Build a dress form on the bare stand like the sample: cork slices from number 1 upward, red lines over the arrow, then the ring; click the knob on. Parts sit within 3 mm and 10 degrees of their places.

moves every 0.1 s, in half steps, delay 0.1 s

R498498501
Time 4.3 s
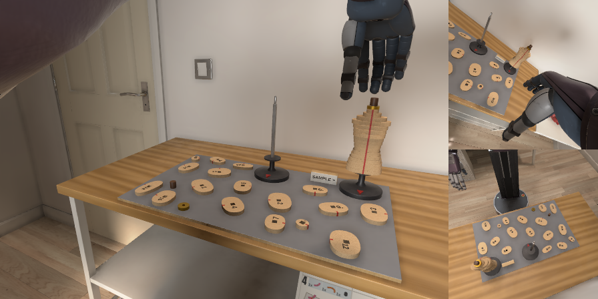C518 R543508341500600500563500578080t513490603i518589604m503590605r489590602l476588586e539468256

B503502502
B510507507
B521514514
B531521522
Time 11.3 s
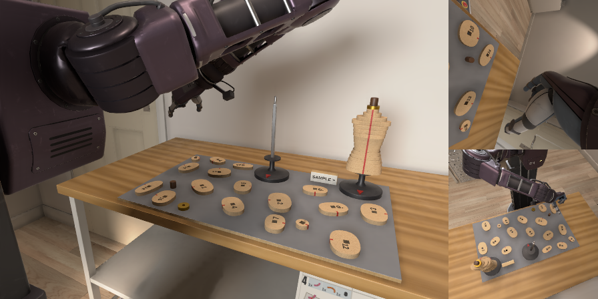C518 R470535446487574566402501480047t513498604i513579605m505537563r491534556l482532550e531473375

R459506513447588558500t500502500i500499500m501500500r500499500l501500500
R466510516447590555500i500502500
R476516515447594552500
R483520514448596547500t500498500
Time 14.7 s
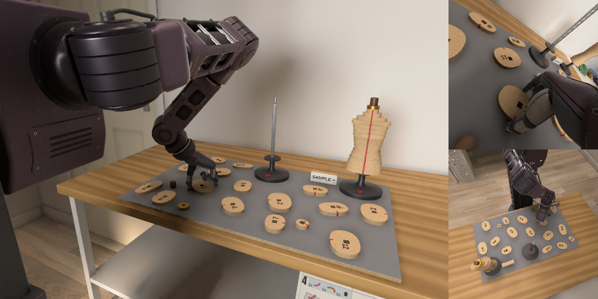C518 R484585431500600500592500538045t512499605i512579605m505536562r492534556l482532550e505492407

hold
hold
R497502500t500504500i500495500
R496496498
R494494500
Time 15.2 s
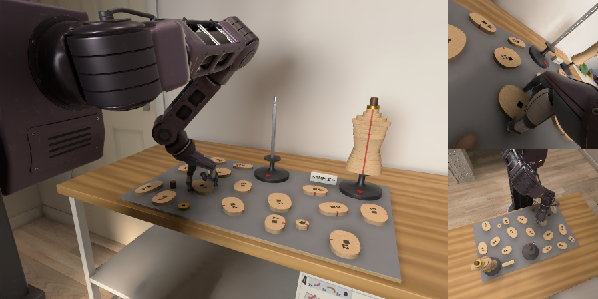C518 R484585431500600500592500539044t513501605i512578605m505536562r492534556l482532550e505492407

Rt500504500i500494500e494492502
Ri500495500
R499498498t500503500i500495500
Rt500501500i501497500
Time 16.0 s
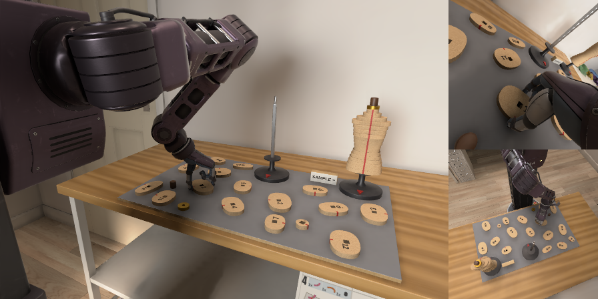C518 R484584431500600500592500539036t512505605i513570605m505537561r492534555l482533549e504491407

R497472500500460500500m500500497r500500498l501500498e527482480
R496482498500440500500r500500498e536488475
R497498497500436500500m501500497r500500498l500500498
R497510497500442500500t501511500i501489499m500500498e532508479
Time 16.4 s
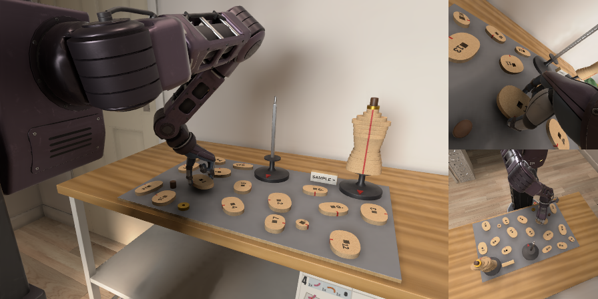C518 R483580431500600500581500559035t513506605i513570605m505537557r492534552l483533547e508487404

R497522497500462500500t500504500i500496500m500500501r500500501l501500500e528526484
R496526498500480500500t500499500i500501500l500500501e521536490
R497518500t500497500i500503500e512528495
Rt500495500i500505500e506512498
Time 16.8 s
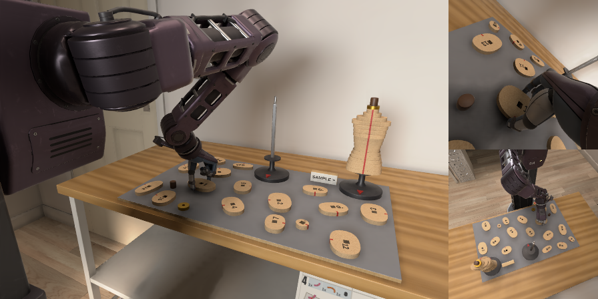C518 R483583431500600500561500579036t513505605i513571605m505536557r492534552l483533546e514490401

Rt500492500i500510500m500500502r500500502l500500501
Rt500495500i500507500m500500503
Rt500498500m500500504l500500501
R497490500r500500502l500500501
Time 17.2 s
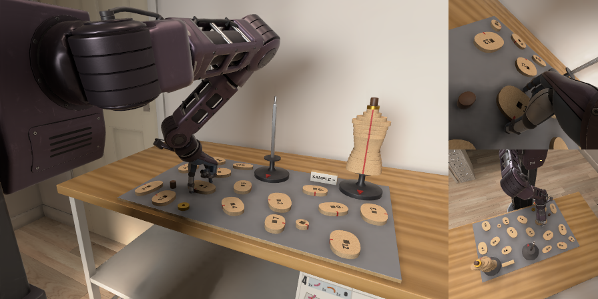C518 R483584431500600500560500580048t513497605i513581606m505536559r492534554l482533548e514492401

R499474498503500500500l500500501
R505456493508500509500t500502500i500498500l500500502
R516440484519500526500t500507501i500493501m500500499r500500499l501500500e582490418
R525442477528500536500t500502500i500498500m500500501r499500500l500500501e619522374
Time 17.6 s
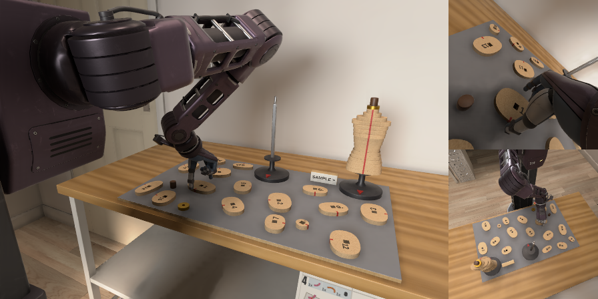C518 R484579430496600503560500580046t513499605i513579606m505536562r492534555l482532549e521488395

R529460476533502543500t500506501i500494501m500500499r500500499l500501500e619554353
R523486481527502535500t499500500i500501500m500500501r500500501l500500501e583568375
R508510494518500521500t500498499i500503499e543558427
R496516501508500509500e515540472
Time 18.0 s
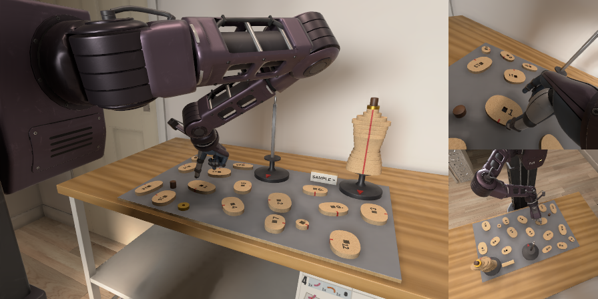C518 R488572427474595520561500579039t513503605i513575606m505536562r492534555l482533550e536496375

hold
R497504500
hold
R499500498
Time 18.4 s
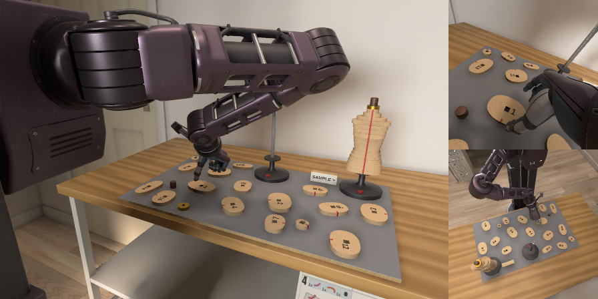C518 R487574428470593523561500579045t513500604i513579605m505536563r492534556l482533550e538501372

R496502501
R490508506
R485516510e492528512
R482534513e492552509
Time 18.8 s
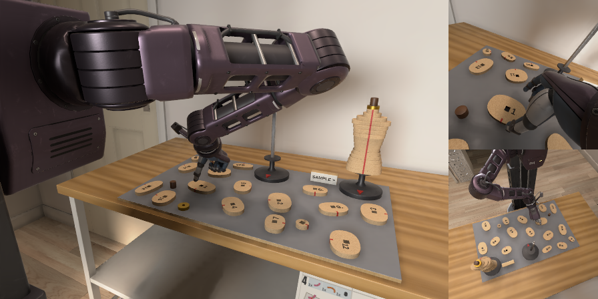C518 R487575428470593523561500579045t513500604i513579605m505536563r492534556l482533550e538501372

R482550510t500506500i500494500e496566501
R488548507e493556501
R494534502t500506500i500494500
R497516500t500505500i500494500
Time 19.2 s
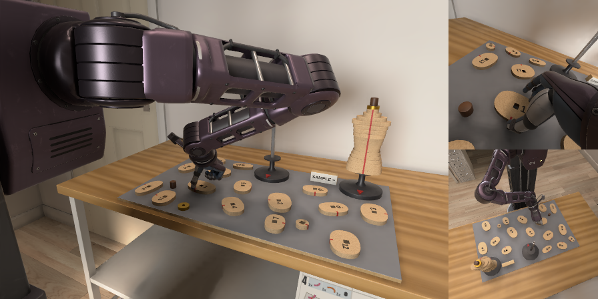C518 R484582430470593522561501579039t513504604i513574605m505536563r492534556l482533550e536512374

Rt500500501i500494500
Rt500504500m500500499r500500499
Rt500510500i501490500m500500498r500500498l500501498
Rt500516499i501487499m500500497r500500497l501500498
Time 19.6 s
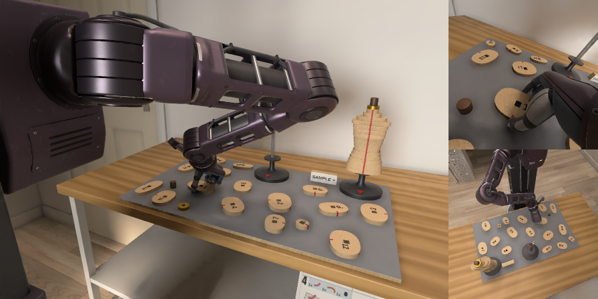C518 R484584430470593523561500579036t513505605i513571605m505536562r492534555l482533550e536513374

R500490500m500500497l501500498
R503476500t501516499i501486499m500500497r500500498l501500498
R517450501m500500497r500500498
R539424503500498497500r500500498l500500498e526434460
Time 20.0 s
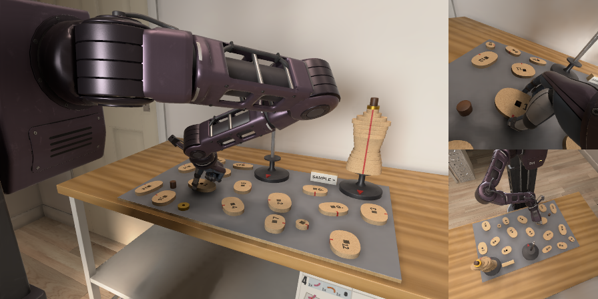C518 R485580430470593523561500579034t513507605i513571605m505537558r492533552l483533547e537511372

R564406504499496496500t501515499m500500497r500500498l500500498
R580402506497494497500
R589404506m500500498r500500498l500501498e527444402
R595406507499494498500m500500498r500501498
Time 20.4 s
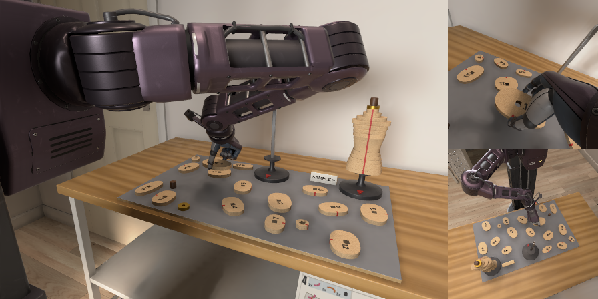C518 R500562431471593521559500581034t513507605i513571605m505537555r492533550l482533545e543497358

R595408507499494498500
R595412507499494498500
R593414508500494500500m500501499r500501499l500501499
R596416508500494500500
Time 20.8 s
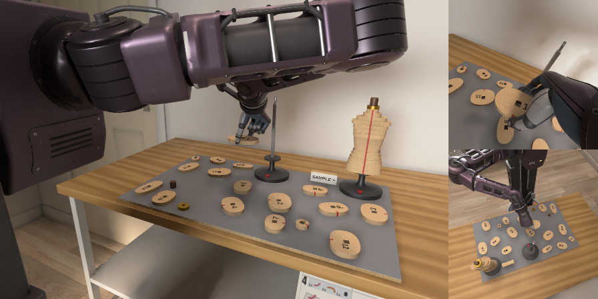C518 R518545432471594520556500583034t513507605i513571605m505537553r492534548l482534544e544490343

R594418510501494502500
R595420514501492502500
R593422521501492502500r499501499
R592424532500492500500
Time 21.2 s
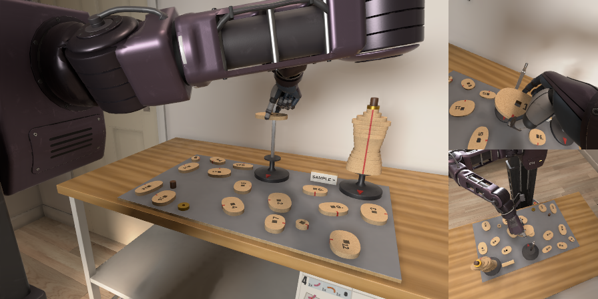C518 R535532434469593519552500585035t513507605i513571605m505538553r492535548l482535543e544489339

R582432541500492500500e494472542
R566446547502492499500e492474556
R546462545503494500500
R527478535
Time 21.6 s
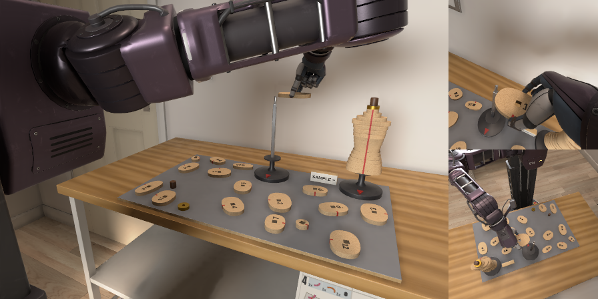C518 R551519443467593518547500588035t513507605i513571605m505538553r491536547l482535543e542483348

R512488521
hold
R498498501
hold
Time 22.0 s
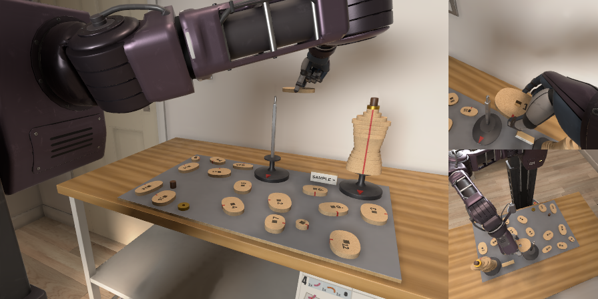C518 R553518446467593518547500588035t513507605i513571605m505538553r491536547l482535543e542483352

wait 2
R484490506
R466484516
R439488530
R424500537500498500500
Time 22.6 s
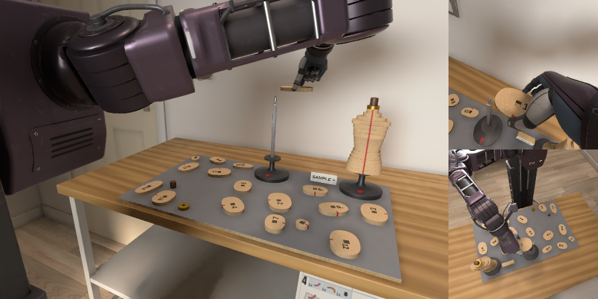C518 R549516448467593518547500588035t513507605i513571605m505538553r491536547l482535543e541481354

R433512533e491484526
R459518519e494492515
R481520505
R492520499
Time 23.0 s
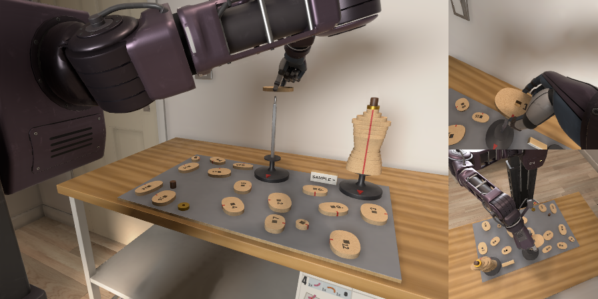C518 R539518453467593518547500589035t513507605i513571605m505538553r491536547l482535543e540479357

R496524498
R497526500
R497530500
R497530500
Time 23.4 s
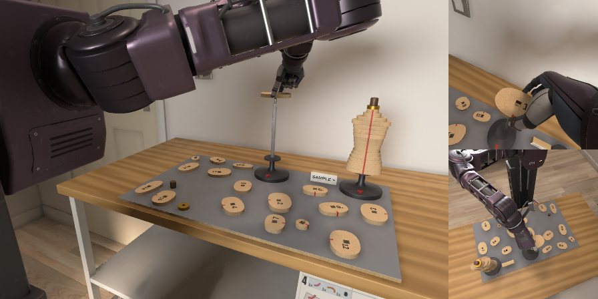C518 R538523453467593518546500589035t513507605i513571605m505538553r491536547l482535543e541482357

R497530500
R497530500
R499538498
R499554498
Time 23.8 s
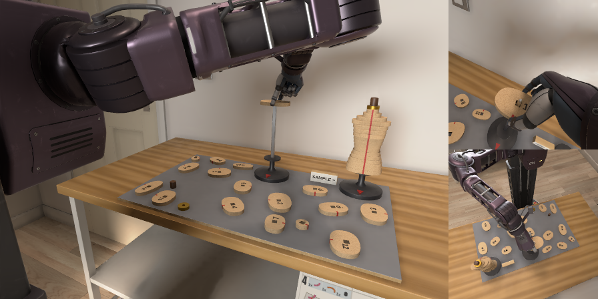C518 R538528453467592518546499589035t513506605i513571605m505538553r491536547l482535543e541483357

R497572500e504524507
R497588500e502524512
R497598500
R497602500
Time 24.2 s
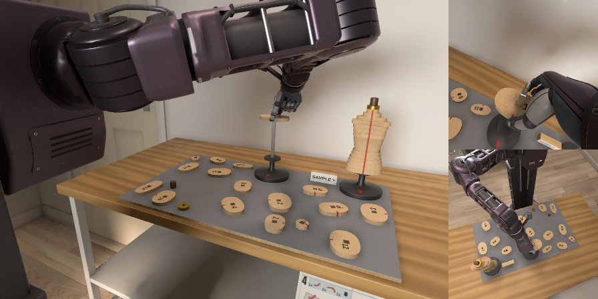C518 R538541453466593518546500589035t513506605i513571605m505538553r491536547l482535543e541487359

R497594500e502548514
R497586500e500548513
R497568500
R499556498t501511499i501489499
